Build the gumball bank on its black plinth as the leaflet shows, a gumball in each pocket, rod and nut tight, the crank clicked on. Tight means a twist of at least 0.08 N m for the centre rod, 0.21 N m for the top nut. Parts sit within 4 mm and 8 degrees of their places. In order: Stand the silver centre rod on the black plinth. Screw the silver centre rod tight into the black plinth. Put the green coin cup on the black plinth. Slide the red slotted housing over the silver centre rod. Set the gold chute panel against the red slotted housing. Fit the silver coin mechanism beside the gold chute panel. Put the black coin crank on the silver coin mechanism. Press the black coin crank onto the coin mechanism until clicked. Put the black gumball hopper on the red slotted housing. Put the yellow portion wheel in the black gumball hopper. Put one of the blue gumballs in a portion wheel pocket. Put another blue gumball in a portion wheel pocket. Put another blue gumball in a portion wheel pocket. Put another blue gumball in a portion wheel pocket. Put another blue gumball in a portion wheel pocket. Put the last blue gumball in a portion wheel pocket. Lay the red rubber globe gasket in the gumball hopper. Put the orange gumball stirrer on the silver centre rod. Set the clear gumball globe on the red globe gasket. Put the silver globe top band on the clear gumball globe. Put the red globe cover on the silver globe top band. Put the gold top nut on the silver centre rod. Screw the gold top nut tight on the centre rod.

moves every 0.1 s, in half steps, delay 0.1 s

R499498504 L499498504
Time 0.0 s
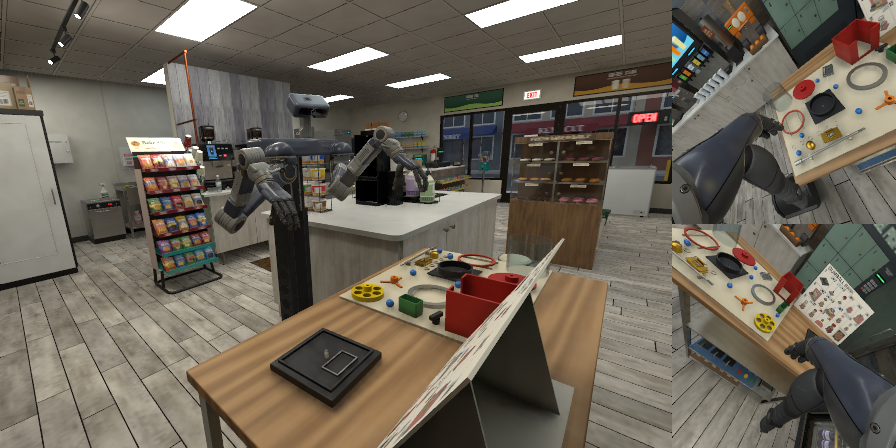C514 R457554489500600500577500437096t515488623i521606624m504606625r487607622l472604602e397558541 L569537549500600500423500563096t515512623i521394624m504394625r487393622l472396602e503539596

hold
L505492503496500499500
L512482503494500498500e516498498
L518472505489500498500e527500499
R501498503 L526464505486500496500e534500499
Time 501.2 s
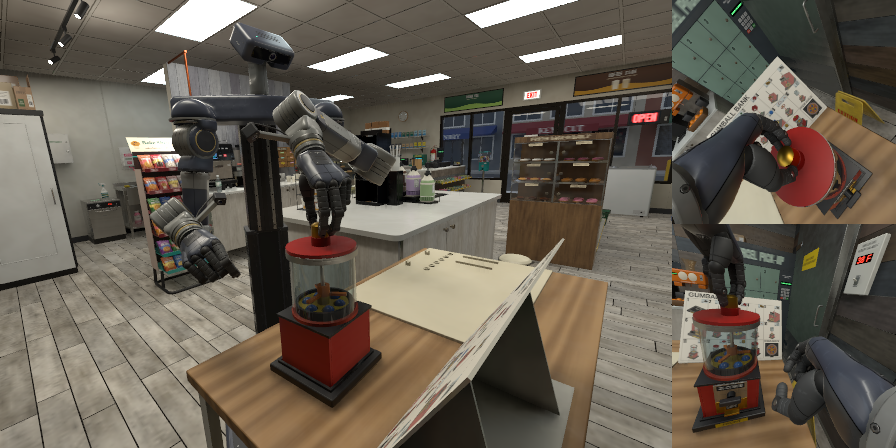C514 R451559391564576488528462412008t517531606i518564608m507543574r490540566l479539559e387564487 L491534386500600500449500586030t515476624i524431625m506431625r491459564l478461559e526510466

L500498503500504500500t499500500i500504500m500505500
L500498503500504500500t500499500i499500500m500501500
L500500503500506500500t501486497i499505499m500506498r500500499l501500499
Lt502474492i498510497m500511495r499500497l501500497
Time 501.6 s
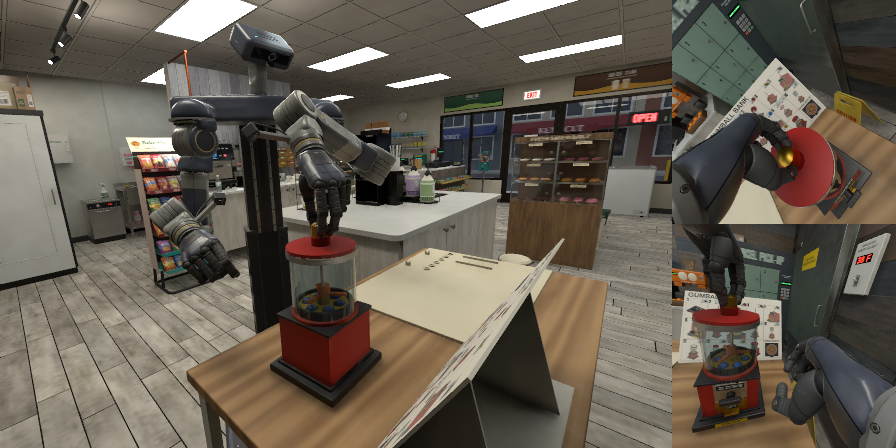C514 R451559391564576488528462412008t517531606i518564608m507543574r490540566l479539559e387564487 L491534386500600500451500587027t515475625i524434625m506434626r491459566l478461559e526510466

L501498504500504500500t503468487i498514495m500515493
L501498502500504500500t503469488i498514495r500500497l501500497
L501498502500508500500i498515495m499516493r500500497
L501498502500520500500t501477492i499510497m499512495l500500498
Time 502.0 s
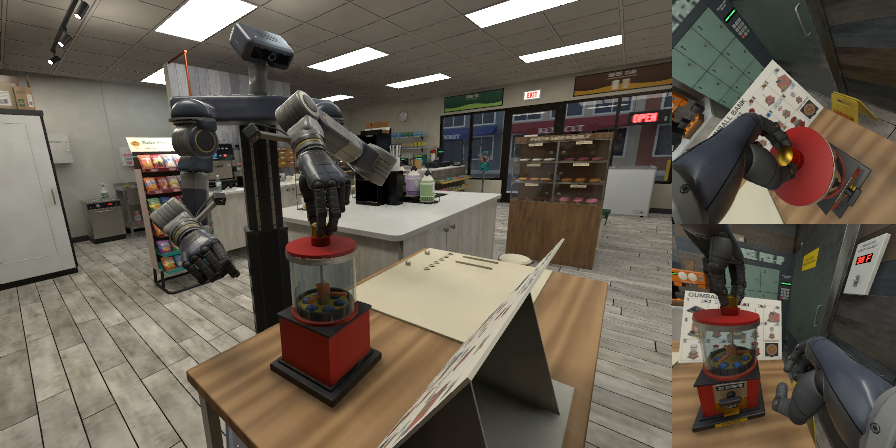C514 R450559391564576488528462412008t517531606i518564608m507543574r490540566l479539559e387564487 L491534386500600500454500589023t516472624i523435625m507435625r490460562l479461556e527511467

L500498503500534500500t501478493r500500497l500500498
L500498503498546501500t500477492l500499498
L500498503498554501500t499474491i498512497m500513495r500499497l500499498
L500498503500558500500t497471489i498513496m500514494e527504519
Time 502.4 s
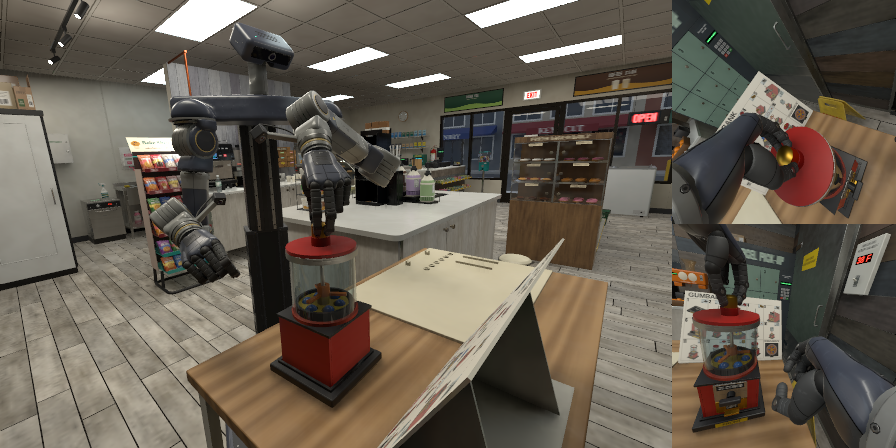C514 R451559391564576488528462412008t517531606i518564608m507543574r490540566l479539559e387564487 L491534386500600500481500598022t520472624i524435625m505436625r490460559l479460553e532513470

L500498503500560500500t495470488i498514495r500499498l500499499
L498498504498560501500t493471488i498515495l500499499
L498498504498560501500t492471488r500499499
L498498504500562500500
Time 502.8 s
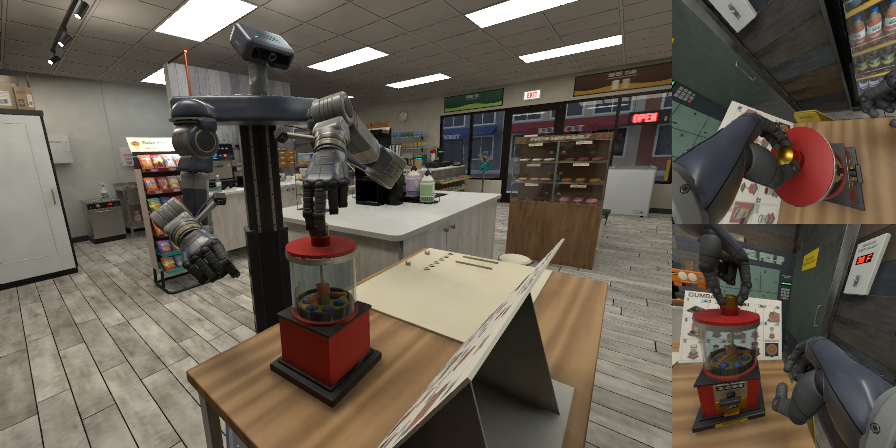C514 R451559391564576488528462412008t517531606i518564608m507543574r490540566l479539559e387564487 L491534386500600500525500597021t522471624i523435625m505436625r490459557l478459552e535514473

L498496504500556500500
L498496504498534501500t490471488r499499499l500499499
hold
hold
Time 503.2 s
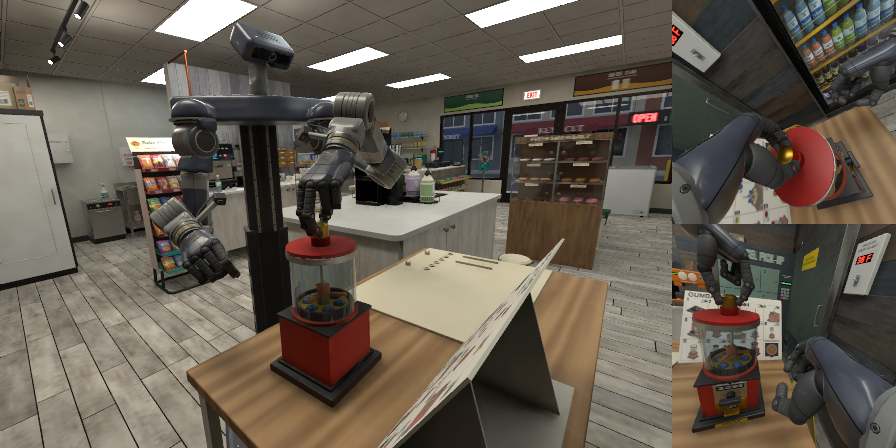C514 R451559391564576488528462412008t517531606i518564608m507543574r490540566l479539559e387564487 L491534386500600500554500584021t522471624i523435625m505436625r490458556l478458551e535513473

Lt489471488
hold
Lt487471488i499514495
hold
L500494503
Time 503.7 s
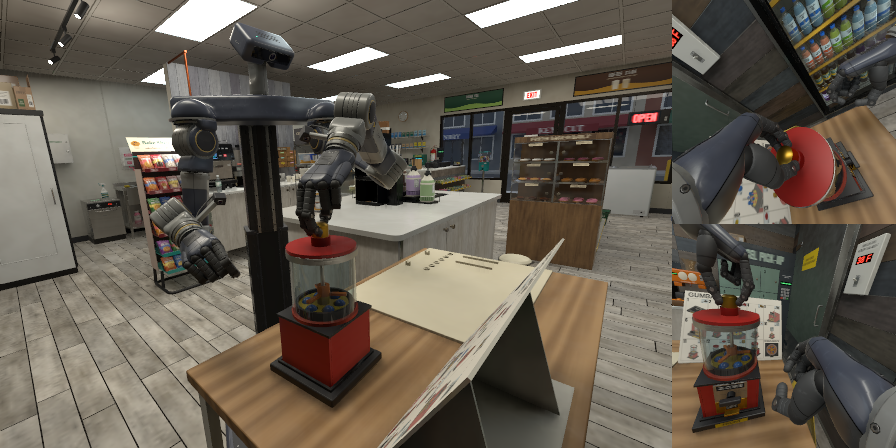C514 R451559391564576488528462412008t517531606i518564608m507543574r490540566l479539559e387564487 L491534386500600500554500584021t520471624i524435625m505436625r490457556l478458550e535513473

hold
Lt487471488i498513496
hold
Lt491479492i499509497m501510496
L500496503499500498500t497494498i500503499m500503499
L500496503499498498500t500501500i500499500m500499500
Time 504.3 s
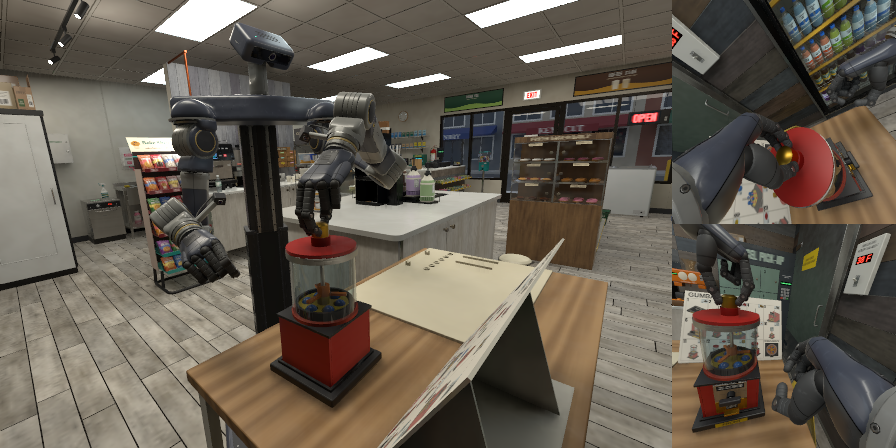C514 R450559391564576488528462412008t517531606i518564608m507543574r490540566l479539559e387564487 L491534386500600500554500584021t519472624i525436625m505435625r490457556l478458550e535513473

L500496503500496500500t500502500i500498500m500498500
L500496503500488500500t499503500i500496500m500497500
L500498503500466500500e504496502
L500502503503442500500i500499500
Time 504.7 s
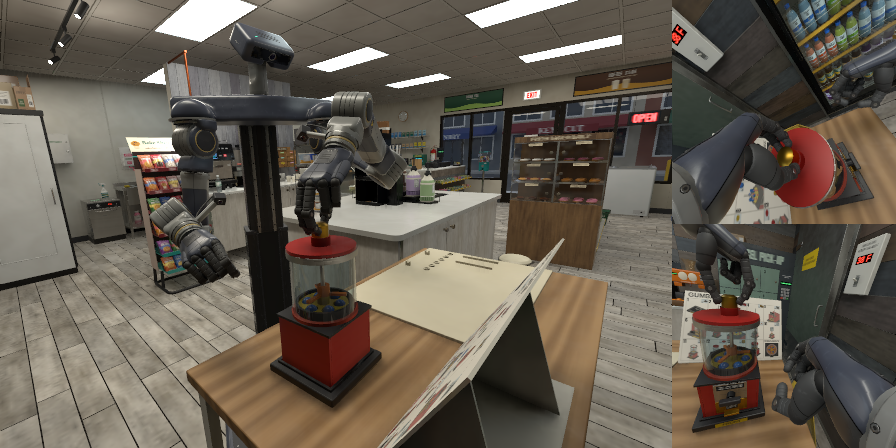C514 R451559391564576488528462412008t517531606i518564608m507543574r490540566l479539559e387564487 L491533386500600500546500589028t520475624i525432625m505432625r490457556l478458550e535513473

L501500502503420500500t499501500r500501502l500501502
L500500503500406500500t497500500i499500500m501499500r500501504l500501503
L498500501499398498500e462482467
L498498501500400497500
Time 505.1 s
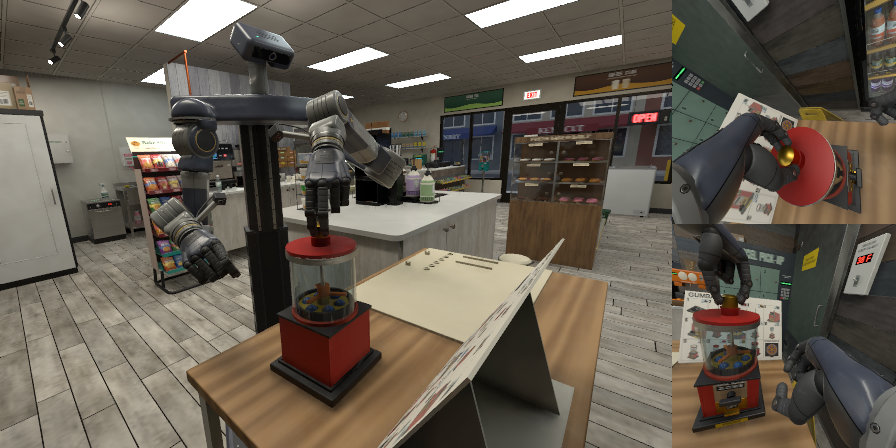C514 R451559391564576488528462412008t517531606i518564608m507543574r490540566l479539559e387564487 L491534386499600500484500599030t518476624i524432625m505431625r490458559l478459553e531511469

L500496503499438498500t499500500r500500502l501502503
L500498503500478500500
Lr500500502l501501503
Lt499500500r500500502l501500503
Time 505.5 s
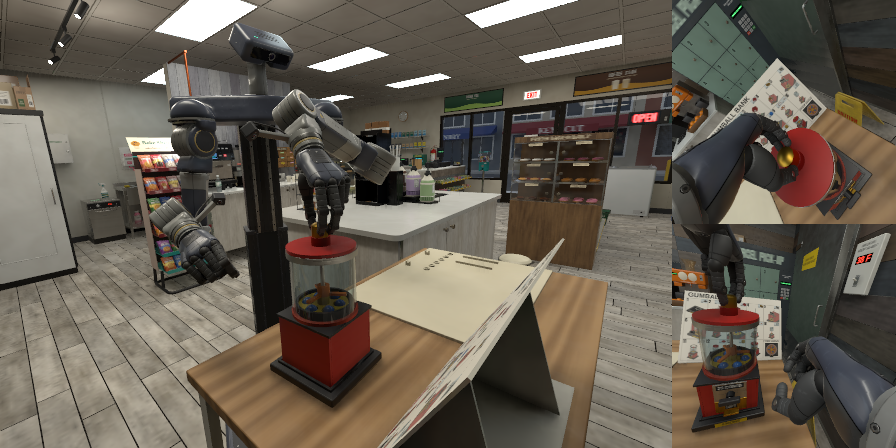C514 R450559391564576488528462412008t517531606i518564608m507543574r490540566l479539559e387564487 L491533386500600500448500586030t516476624i524431625m506431625r490458561l478461556e526510466

Lr500500502l500500502
Lr500500502l500500502
L498500501
L498502501r500501501
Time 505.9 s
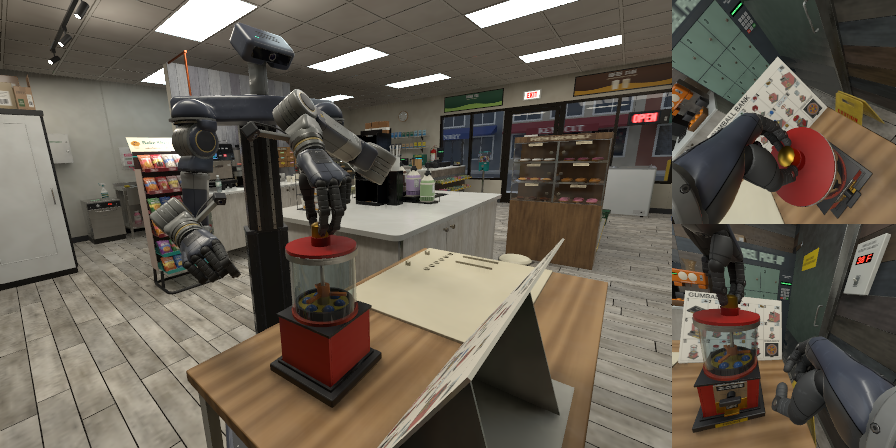C514 R451559391564576488528462412008t517531606i518564608m507543574r490540566l479539559e387564487 L491533386500600500448500586030t515476624i524431625m506431625r490458564l478461559e526510466

hold
Lr500501501
hold
hold
L501498504500502500500t500495500i500503500m500505500r500500501
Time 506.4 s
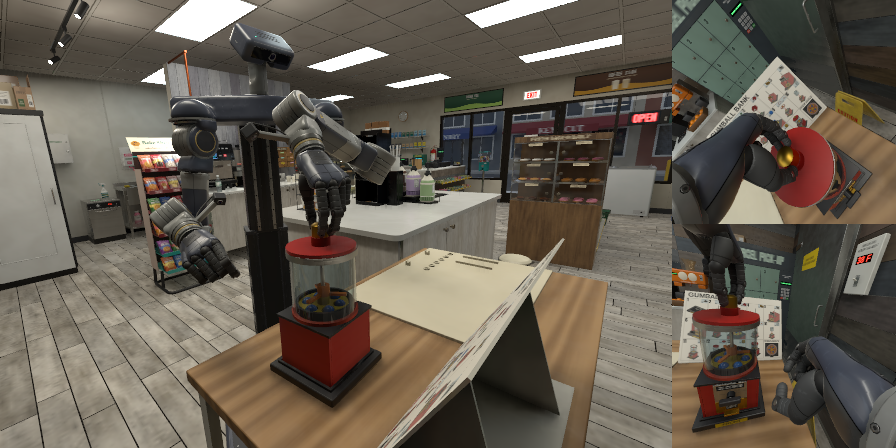C514 R451559391564576488528462412008t517531606i518564608m507543574r490540566l479539559e387564487 L491534386500600500449500586030t515476624i524431625m506431625r490460565l478461559e526510466

L501500504500504500500
L503500503500504500500t499500500i500503501m500505500
L501500502500504500500i500504501m501500500
L501500502500504500500t500492498i499502499m500503498
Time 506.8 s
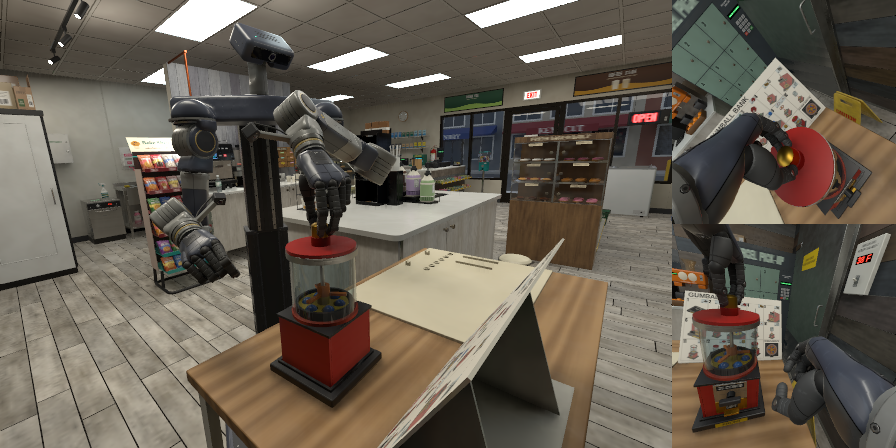C514 R450559391564576488528462412008t517531606i518564608m507543574r490540566l479539559e387564487 L491534386500600500451500587027t515476625i524435626m506434626r490460566l478461559e526510466

L501500504500506500500t501479494i499506497m500508496r500500497l501500498
L501498504t503470490i498510496m499513495
L503498503499506498500t502477493i499508497m500510496r500500497l501500497
L501496502499518498500t501475492i499510497m500512496r500500497
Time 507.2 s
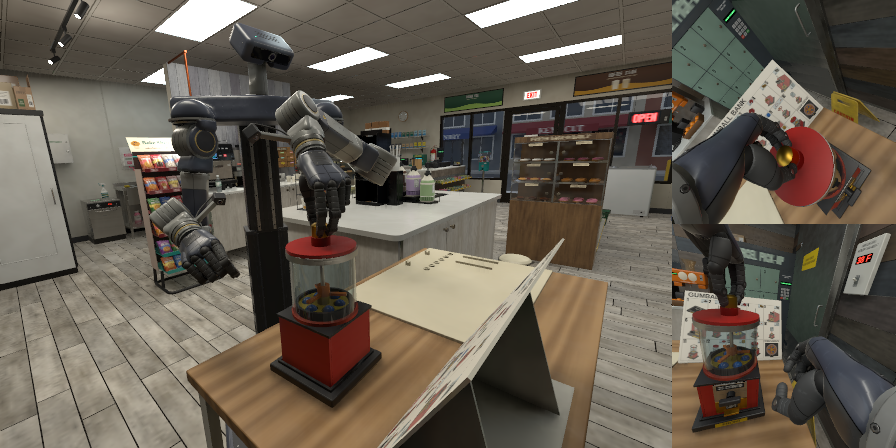C514 R450559391564576488528462412008t517531606i518564608m507543574r490540566l479539559e387564487 L491534386500600500455500589023t516473624i524435625m506435625r490460563l479461557e527510467

L501496502500532500500t501472490i498512496m500513495l501500498
L501498502500546500500t501469488i498513496m499514494r500500497l500500498
L500498503498556501500l500500498e531506521
L500498503498560501500t496470488r500499497l500500498
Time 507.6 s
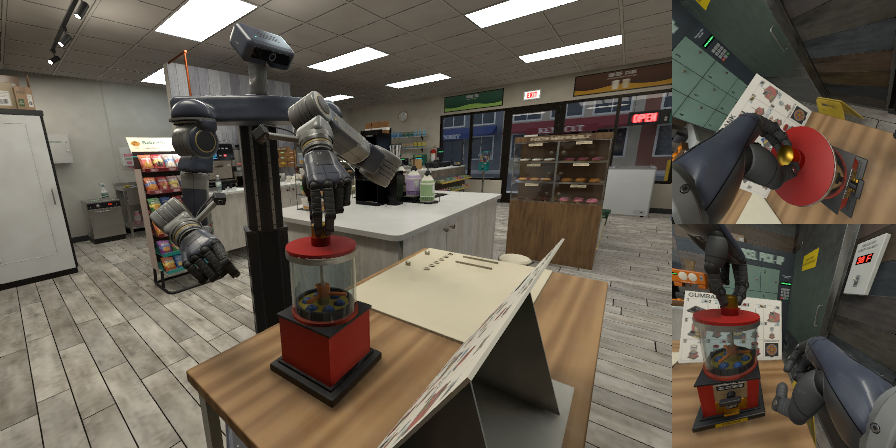C514 R451559391564576488528462412008t517531606i518564608m507543574r490540566l479539559e387564487 L492534386501600500485500599021t523472624i523434625m505437625r490460560l479461554e532512470

L497498503498560501500t493471488i499514495m500512495r500499497l500499498
L497496503498560501500t489472489i499516495m501511495
L495496504500562500500
L495496504500562500500t486472489r500499499l500499499
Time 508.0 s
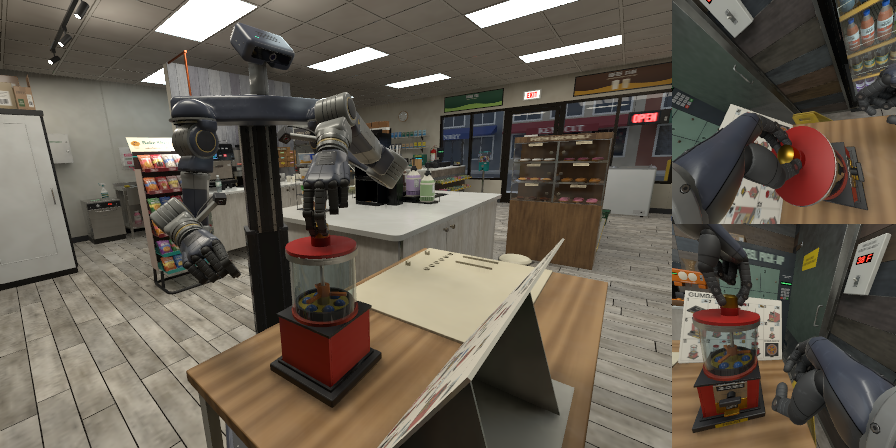C514 R451559391564576488528462412008t517531606i518564608m507543574r490540566l479539559e387564487 L492534386501600500530500595021t526471624i524434625m505437624r490459557l478460552e536513473

L497496505498558501500
L497496505498536501500t485471488i498516495r500499499l500499499
L498498504500514500500t484472488i497514495r500499499
hold
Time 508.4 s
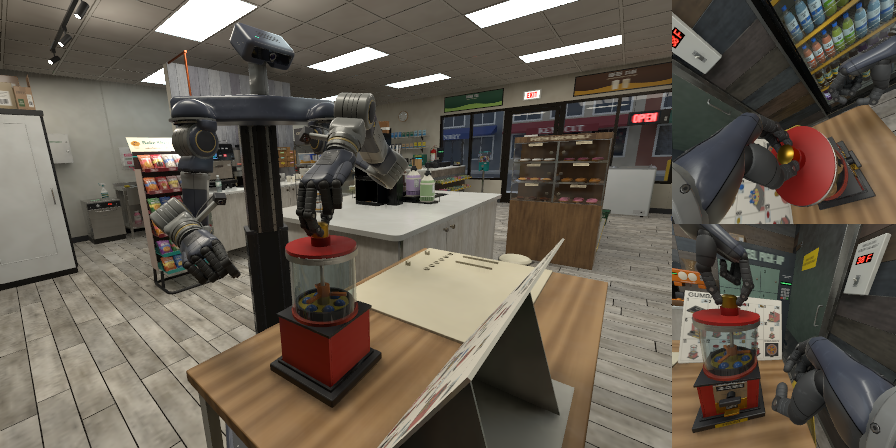C514 R451559391564576488528462412008t517531606i518564608m507543574r490540566l479539559e387564487 L492534386500600499554501584021t519471624i525434625m505436625r490458556l478458551e535513473

L495498504
Lt496480493i498512497m501510496
L495498504500500500500t498493498i499504499m501504499e502492499
L495498504502498499500t500501500i500499500m500499500
L495498504503494500500t500502500i500498500m500497500
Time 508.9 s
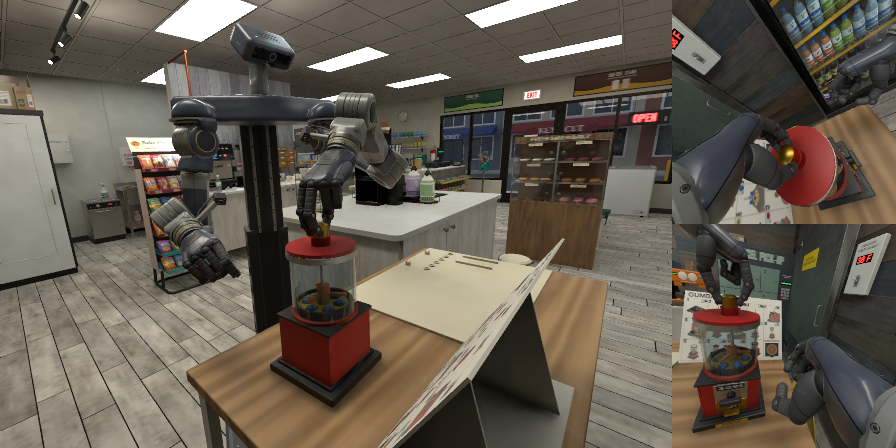C514 R451559391564576488528462412008t517531606i518564608m507543574r490540566l479539559e387563487 L492534386500600499553501585023t519472624i525433625m505436625r490458556l478458551e536512473

L495498504501488502500t500502500i500497500m500496500
L498500504500468500500t500501500
L501500504502444499500i500500499
L501500502502422499500i500501500
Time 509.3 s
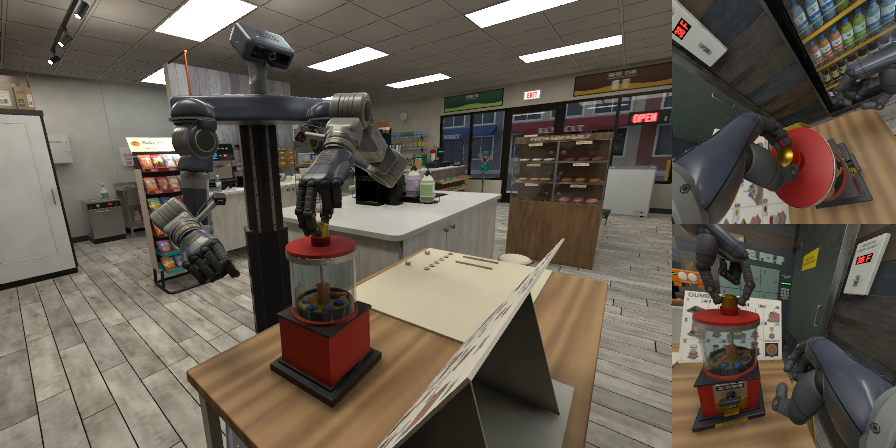C514 R450559391564576488528462412008t517531606i518564608m507543574r490540566l479539559e387563487 L491534386500600500537500593029t518475624i525430625m505432625r490458556l478458551e536513473

L500500500500406500500
L500500500499398498500t500501500r500501501l500500501e460482465
L500498500500398497500t499501500r500501502l500501502
L501496502500432497500t498501500i499500500m501499500r500501504l500501503
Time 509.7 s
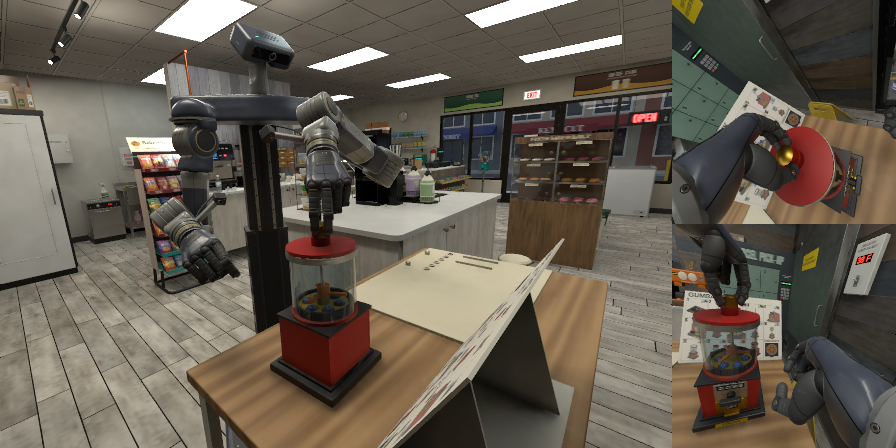C514 R451559391564576488528462412008t517531606i518564608m507543574r490540566l479539559e387564487 L491534386500600500467500594029t518475624i525431625m505432625r490458557l478458551e528510467

Ll500500503
hold
L503498503500500500500r500500502l500500502
Lt498497500i500503500m501503500r500501506l501502505
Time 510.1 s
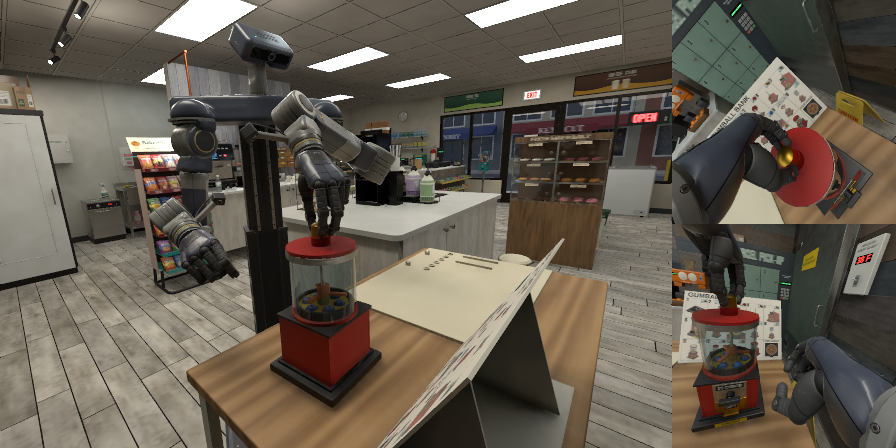C514 R450559391564576488528462412008t517531606i518564608m507543574r490540566l479539559e387564487 L491534386500600500449500586031t517476624i524431625m506431625r490459560l478459555e526509466

L501500502500502500500t498495500i500505500m501505500
L501500502500504500500t499500500i500505500m500505500
L503498503500504500500i500505500m500505500
L501500504500504500500t500498500i500501500m500501500
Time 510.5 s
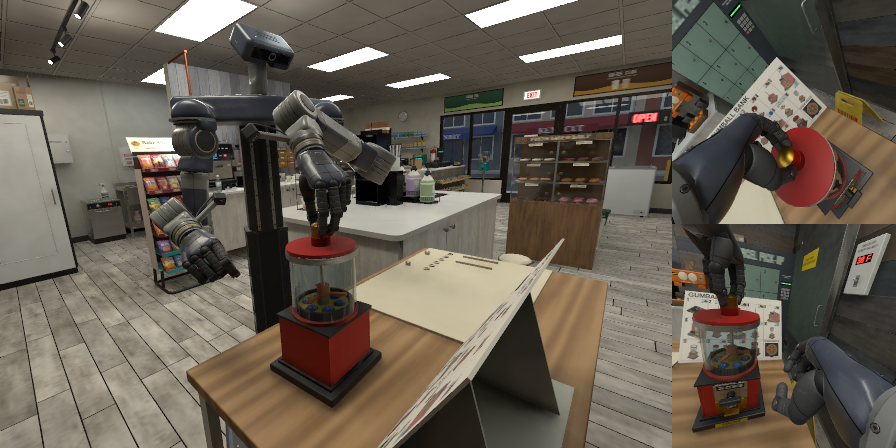C514 R450559391564576488528462412008t517531606i518564608m507543574r490540566l479539559e387564487 L492534386500600500450500587027t515476625i524435626m506435626r490460566l479461559e526510466

L501500504500504500500t501486497i499505498m500504498r500500499l500500499
L501500504500504500500t502474492i498510496m499509495r500500497l501500497
L500498503500504500500t503467488i497516495m499513494
L500498503500506500500r500500497l501499497
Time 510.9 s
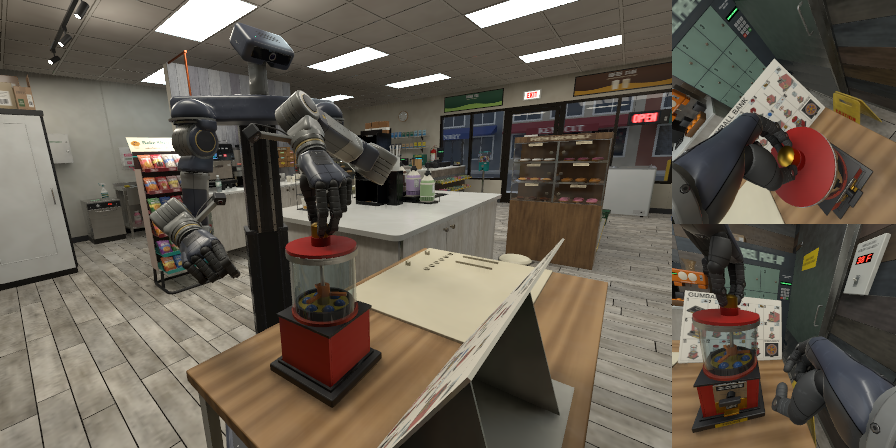C514 R450559391564576488528462412008t517531606i518564608m507543574r490540566l479539559e387564487 L492534386500600500453500588022t515473624i524435625m506437624r490460564l479461558e527510467

L501498502498518501500t503470489i498517495r500500497
L500498503498532501500i498517494l500500498e523498512
L500498503500544500500r500500497l500500498
L497498503500554500500t499470488l500500498
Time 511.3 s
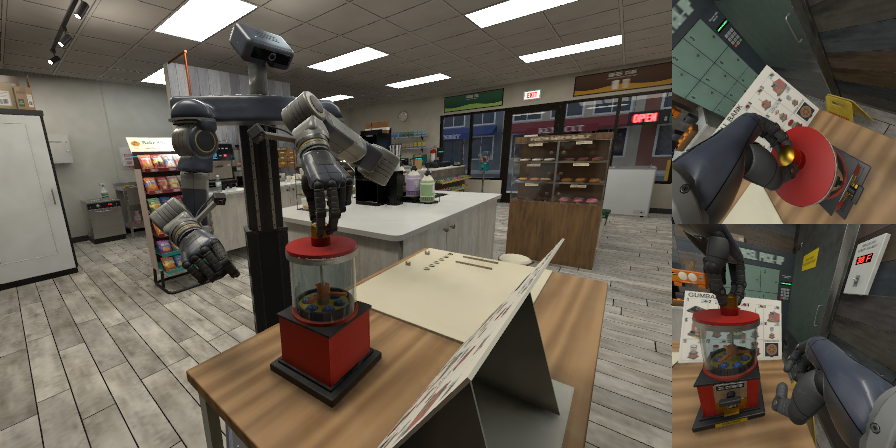C514 R451559391564576488528462412008t517531606i518564608m507543574r490540566l479539559e387564487 L492534386500600500469500595022t519473624i524434626m505438624r491460561l479460555e532510469

L495498504500560500500r500499497l500499498
L494498502500562500500t493470488i498519493m501509496l500499498
L494496502500560503500t490471489
L491496505500562503500t486472489i497520493m501507497r499499499l500499499
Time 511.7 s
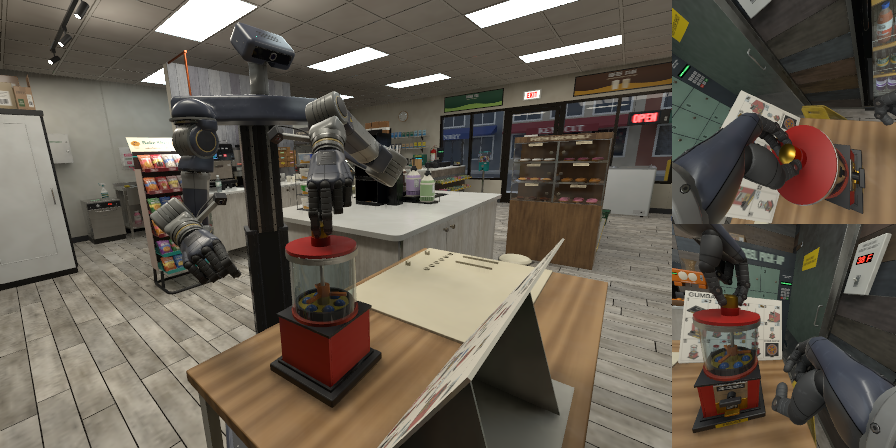C514 R451559391564576488528462412008t517531606i518564608m507543574r490540566l479539559e387564487 L493534386501600500512500599019t527471623i524433626m505441624r491459558l479459552e536513473

L490496506498562501500
L488496505498560501500t482473489i498522493m501506497r499499499l500499499
L490496506501542502500t480473489i498523492r500499499
Le498490494
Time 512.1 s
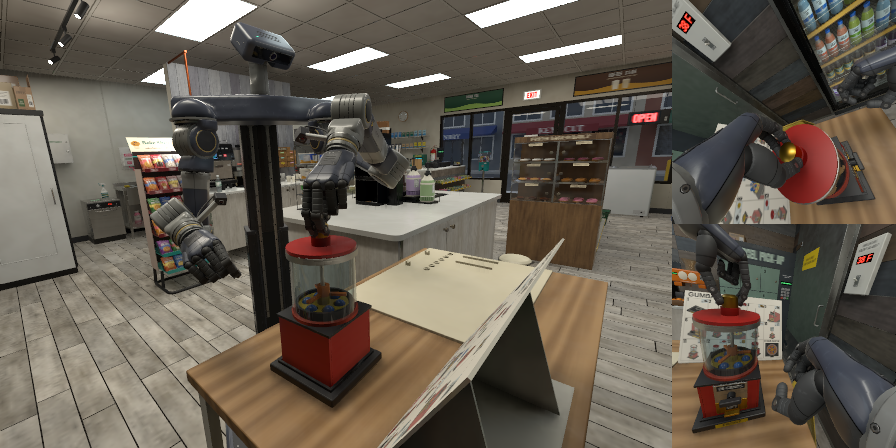C514 R451559391564576488528462412008t517531606i518564608m507543574r490540566l479539559e387564487 L493534386500600500550500586018t528470623i524432626m504442624r490458557l478458551e536513473

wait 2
Lt487477492i498518495m501505498r500499500
Lt494492498i499507498m501502499
Lt500501500i500499500m500499500r500501500
Lt500502500i500498500m500498500r500501500
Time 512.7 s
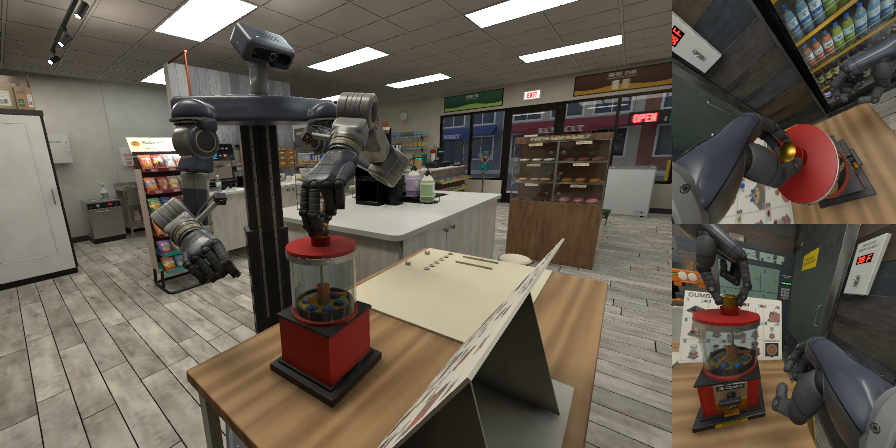C514 R451559391564576488528462412008t517531606i518564608m507543574r490540566l479539559e387564487 L493534386500600500553500585019t528470623i524431626m504442624r490457556l478458551e536512473

Lt499503500i500497500m500496500
Lt499504500i500497500m500495500
L488496507500502500500t494511501i500491499m501483501r500502502l500501501
L490498506t491512501i500491499m501479500r500501506l501502505
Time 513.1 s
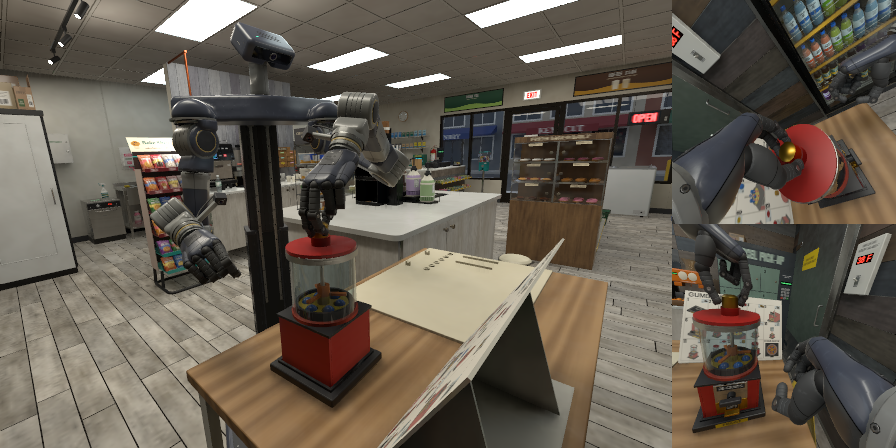C514 R451559391564576488528462412008t517531606i518564608m507543574r490540566l479539559e387564487 L492534386500600500554500584028t528474624i524427626m503435624r490458556l478458551e536512473

Lt490509500i500495499m503484500r500501506l500502504
Lt493505500m502495500l500501506
L503500500t496502500m501502501r500500502l500501504
Lr500500502l501501503
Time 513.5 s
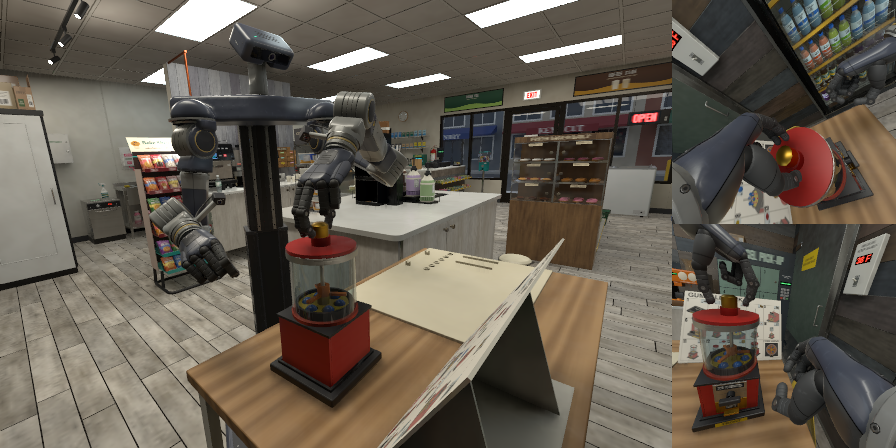C514 R450559391564576487528462412008t517531606i518564608m507543574r490540566l479539559e387564487 L491534386500600500555500584051t517485624i524420625m506418625r490460562l478460557e536512473

L500496503t499500500r500500502
L498478504t499500500r500500502l500500501
L500458506r500500502l500500501
L502450512
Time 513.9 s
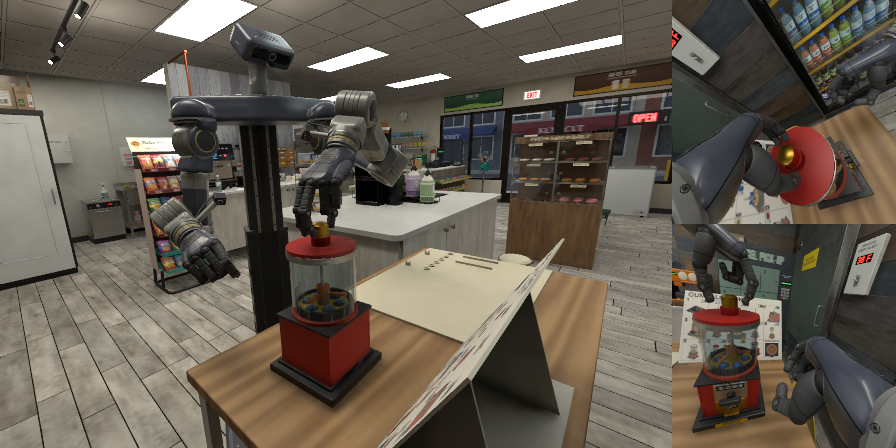C514 R451559391564576488528462412008t517531606i518564608m507543574r490540566l479539559e387564487 L491531386500600500555500584051t515486624i524420625m506421625r490460565l479461559e536510472

L504450523
L507460549
L512474576e540506535
L514482595
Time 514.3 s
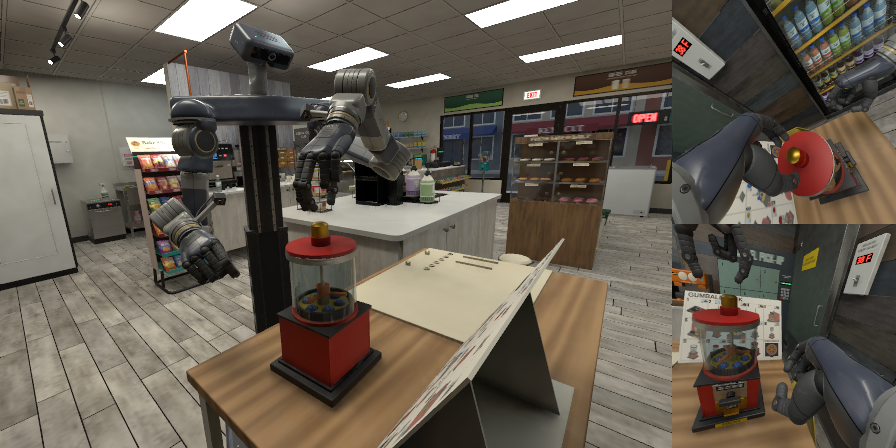C514 R450559391564576488528462412008t517531606i518564608m507543574r490540566l479539559e387564487 L493521394500600500554500584051t515486624i524420625m506421625r490460566l479461560e541508476

L515484602
L515484602
L513484596
L510488580
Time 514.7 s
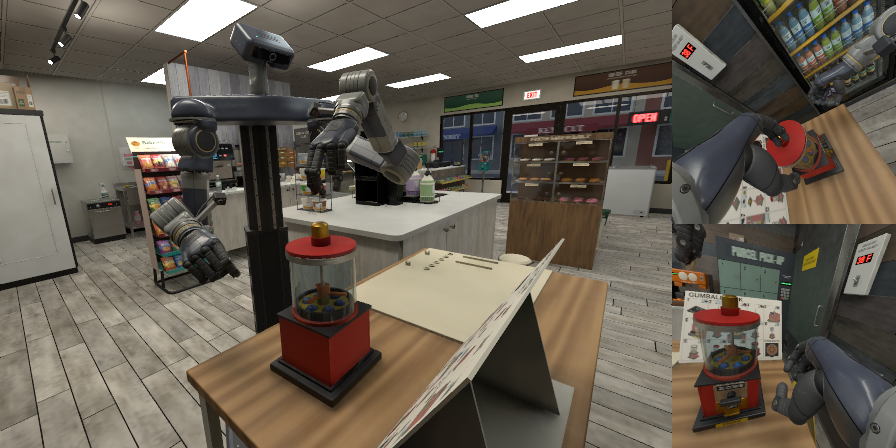C514 R451559391564576488528462412008t517531606i518564608m507543574r490540566l479539559e387564487 L496518415500600499554501584051t515486624i524420625m506421625r490460566l479461560e549514487

L507492562
L504494536
hold
L498500504
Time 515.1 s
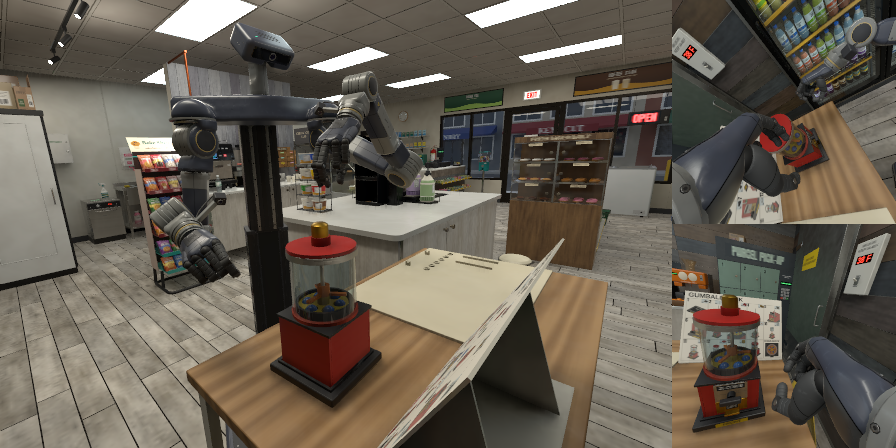C514 R451559391564576488528462412008t517531606i518564608m507543574r490540566l479539559e387564487 L498516426500600499554501584051t515486624i524420625m506421625r490460566l479461560e552515491

hold
R497498503t500496500i499503500
R484490500t499488501i498512500
R468482496t497484505i497517505
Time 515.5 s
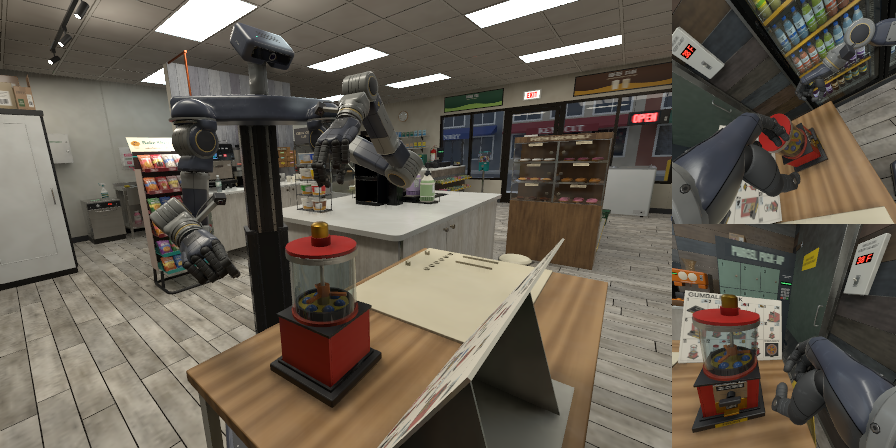C514 R450559391564576488528462412011t517528606i517566608m507543574r490540566l479539559e387564487 L497516426500600500554500584051t515486624i524420625m506421625r490460566l479461560e551515491

R456476495
R452476493t499492503i499507503 L498498501
R452474493t500496501
R451474494
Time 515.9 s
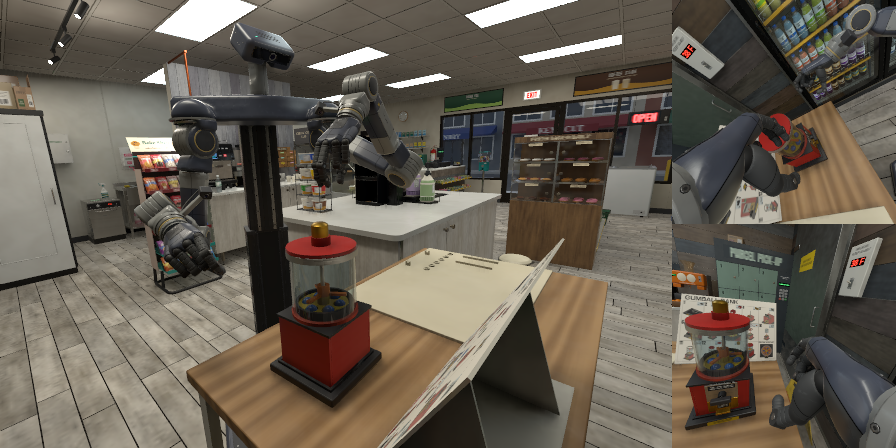C514 R441554389564576487528462412034t515513611i515581613m507543574r490540566l479539559e384563484 L497516426500600500554500584051t515486624i524420625m506421625r490460566l479461560e552515491

R454476495
R461478494
R476486497
hold
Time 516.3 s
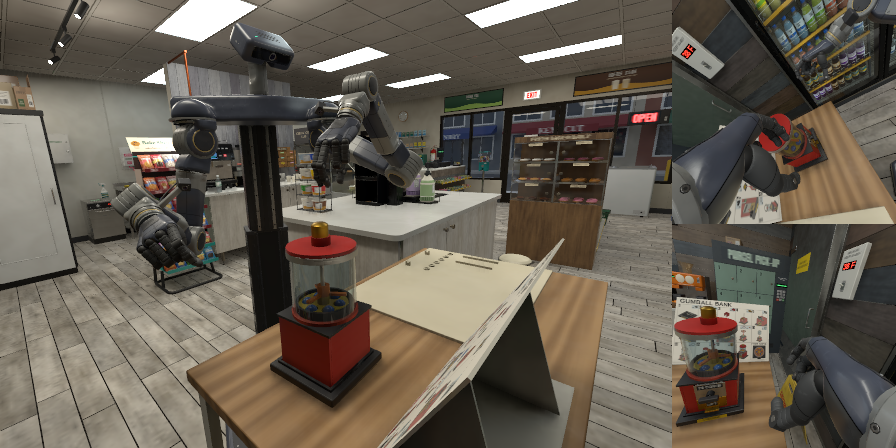C514 R432549387564576487528462412036t515512611i515582613m507543574r490540566l479539559e381562481 L497516426500600500554500584051t515486624i524420625m506421625r490460566l479461560e552515491

hold
hold
hold
hold
R501500504
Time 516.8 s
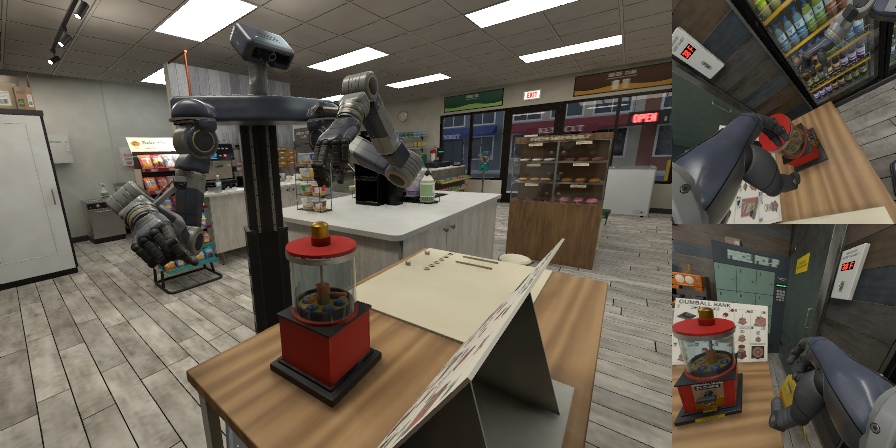C514 R431549387564576488528462412036t515512611i515582613m507543574r490540566l479539559e381562481 L497516426500600500554500584051t515486624i524420625m506421625r490460566l479461560e552515491

hold
hold
hold
hold
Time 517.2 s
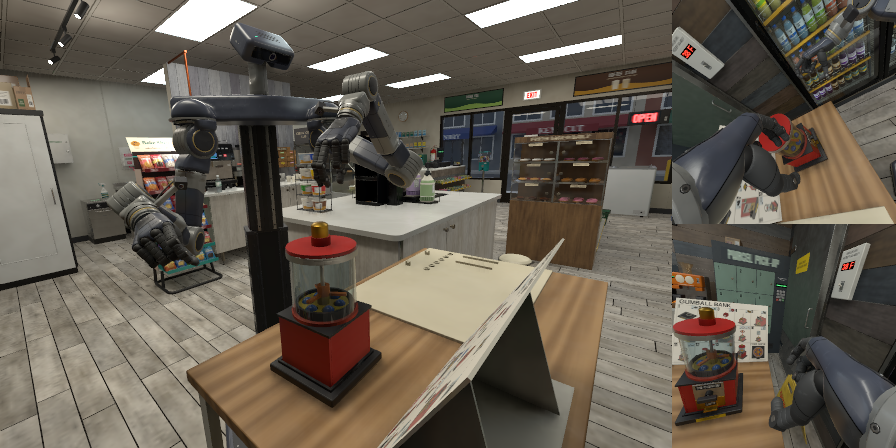C514 R432549388564576488528462412036t515512611i515582613m507543574r490540566l479539559e381562482 L497516426500600500554500584051t515486624i524420625m506421625r490460566l479461560e552515491

hold
hold
hold
hold
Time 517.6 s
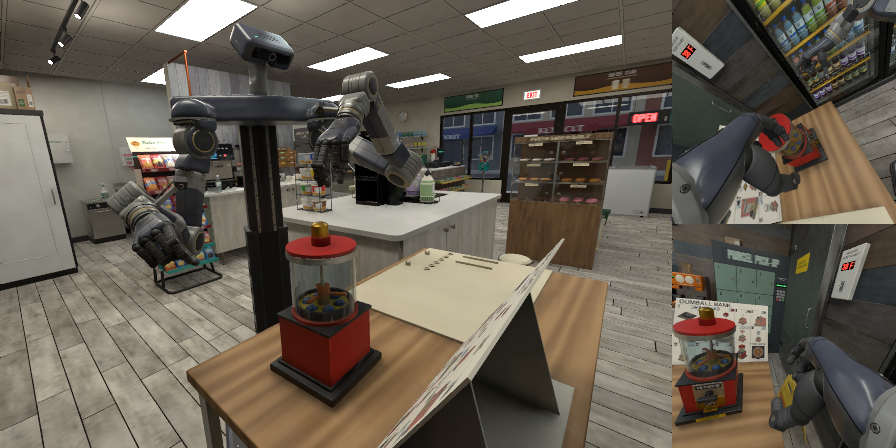C514 R432549388564576488528462412036t515512611i515582613m507543574r490540566l479539559e381562482 L497516426500600500554500584051t515486624i524420625m506421625r490460566l479461560e552515491

hold
hold
hold
hold
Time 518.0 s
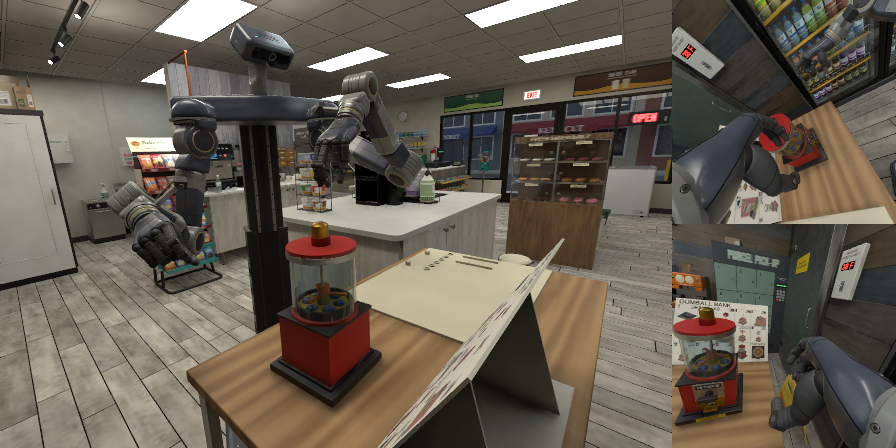C514 R432549388564576488528462412036t515512611i515582613m507543574r490540566l479539559e381562482 L497516426500600500554500584051t515486624i524420625m506421625r490460566l479461560e552515491

done
